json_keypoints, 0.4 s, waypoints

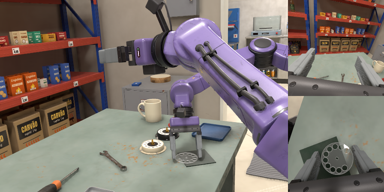R 516 47 21, -22 35 -91, 85 52 0, 74. L 551 303 381, 97 -24 -10, -24 -97 -5, 94. Camera 169 807 444, 53 -81 -25, -84 -53 -6
{"right": {"points": [541.9, 4.4, 130.7, 476.1, 22.2, 21.5, 556.1, 71.1, 21.4]}, "left": {"points": [434.7, 331.8, 393.8, 536.7, 248.1, 378.4, 564.5, 358.5, 384.2]}}

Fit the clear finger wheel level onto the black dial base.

{"right": {"points": [552.6, -29.0, 175.1, 505.6, 15.6, 65.8, 588.9, 24.9, 65.9]}, "left": {"points": [434.3, 331.5, 394.1, 536.4, 247.8, 378.7, 564.1, 358.2, 384.5]}}
